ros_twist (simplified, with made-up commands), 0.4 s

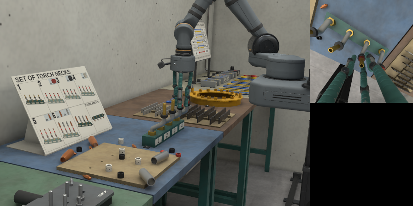R 459 21 127, 1 0 -100, 95 -30 1, 34. Base. Camera -116 1579 475, 40 -89 -21, -91 -41 3

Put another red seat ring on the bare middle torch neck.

twist: {linear: {x: 0.000, y: 0.000, z: 0.009}, angular: {x: 0.00, y: 0.00, z: 0.00}}
gripper: {position: 0.036}
cmd_vel: {linear: {x: 0.000, y: 0.000}, angular: {z: 0.000}}
